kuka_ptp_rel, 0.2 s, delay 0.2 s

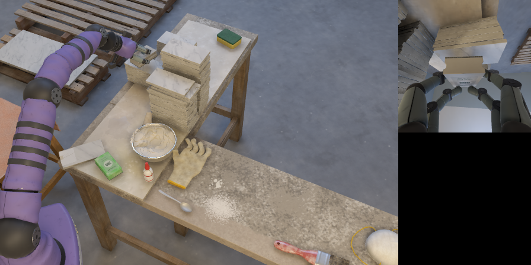R joints -67 59 -17 47 -16 39 -49, 536 659 156, 62 31 -72, -50 86 -6, 49, tips 19 -33 147, 18 33 147, -18 13 143, -18 -13 143. Torso joints 406. Camera 352 -619 1245, 19 60 -78, 95 -31 -1

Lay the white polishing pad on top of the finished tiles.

PTP_REL {A1 0.31, A2 0.95, A3 0.24, A4 0.25, A5 0.34, A6 -2.15, A7 1.03}
GRIP(34.6)
SET_thumb({thumb_x 0.0, thumb_y -3.1, thumb_z 0.2})
SET_index({index_x 1.0, index_y 5.0, index_z 1.0})
SET_middle({middle_x 0.0, middle_y 3.5, middle_z 0.9})
SET_ring({ring_x 0.0, ring_y -3.6, ring_z 0.9})
